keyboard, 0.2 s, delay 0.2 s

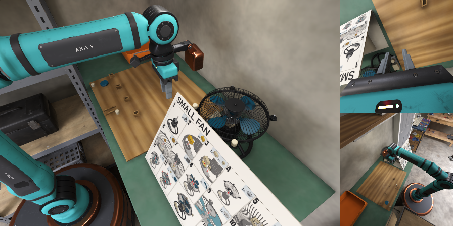R -31 430 484, 3 100 -5, -39 6 92, 32. Base. Camera 637, -3 74 67, 100 5 0

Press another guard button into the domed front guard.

> a45 f23 w16 k3 q19 j1
